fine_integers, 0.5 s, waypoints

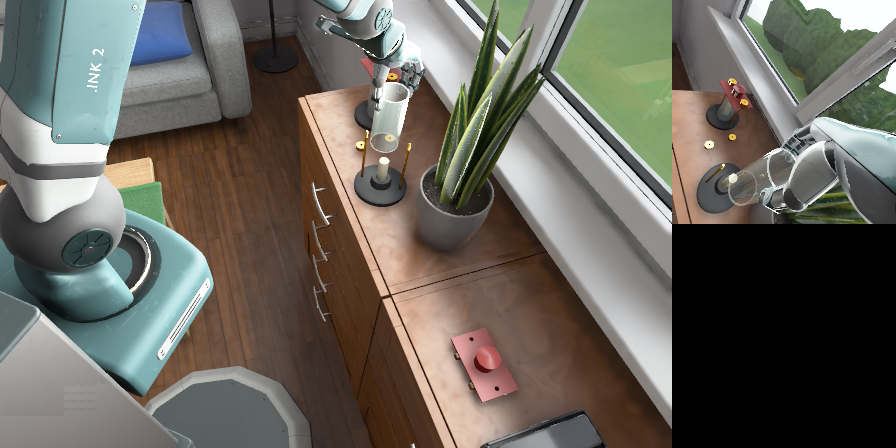R 586 -214 288, 0 0 -100, 91 -42 0, 51, tips 16 13 125, 21 79 125, 4 80 126. Base. Camera -89 -353 810, 56 20 -80, 37 -93 3
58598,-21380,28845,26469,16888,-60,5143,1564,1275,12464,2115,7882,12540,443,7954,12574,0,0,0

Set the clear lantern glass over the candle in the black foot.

61517,-20949,29215,26173,17345,-156,3640,1663,2658,12339,2105,6924,12428,393,7500,12419,-1,-8,-5
